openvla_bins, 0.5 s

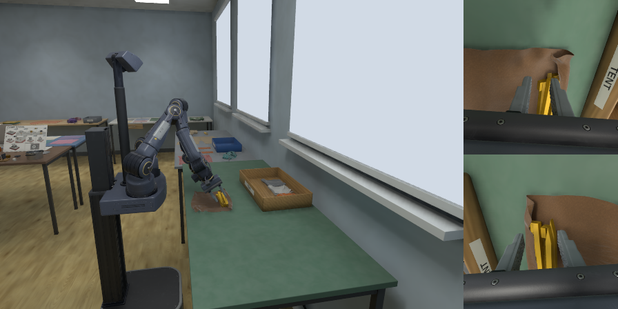R -64 238 1571, 49 81 32, -85 53 -4, 46. L -140 196 1763, 57 78 25, 80 -59 3, 25. Base. Camera 688, 0 -97 -25

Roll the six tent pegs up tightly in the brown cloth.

125 136 118 133 134 106 85 131 129 132 137 128 113 65 128 128 128
